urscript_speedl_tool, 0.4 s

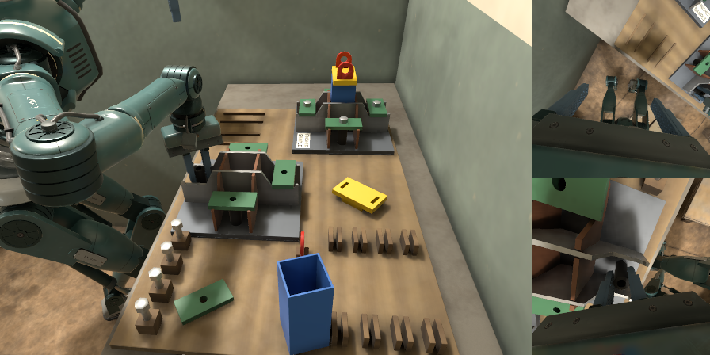R -169 473 652, 1 100 0, -92 0 -40, 23. L -248 222 1025, 0 100 0, 27 0 -96, 110. Base. Camera 549, -3 60 80, 100 5 0

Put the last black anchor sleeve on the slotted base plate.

speedl(in_tool([0.000, 0.000, 0.029, 0.00, 0.00, 0.00]), a=5) # right
rq_move(255) # right
speedl(in_tool([0.000, 0.000, 0.000, 0.00, 0.00, 0.00]), a=5) # left
rq_move(0) # left
set_base([0.000, 0.000, 0.000])
